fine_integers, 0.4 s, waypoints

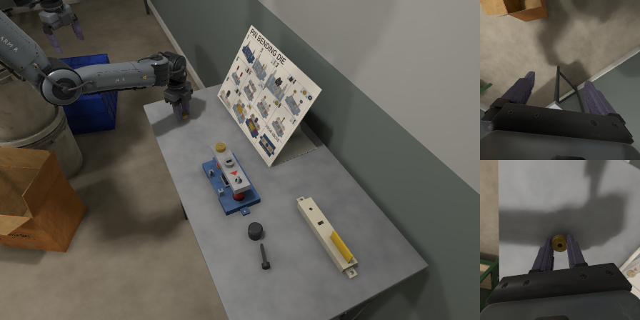R 483 -142 28, 0 0 -100, 91 41 0, 28. L 220 220 213, 0 0 -100, 84 54 0, 94. Base. Camera 215 -1030 818, 32 56 -76, 86 -51 -1
48271,-14151,2759,16996,26374,32,2830,22008,21997,21267,15008,27595,-49,9400,0,0,0

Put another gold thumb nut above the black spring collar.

48234,-18378,8786,14821,27729,80,1960,22022,21987,21272,15006,27594,-48,9400,11,-3,0
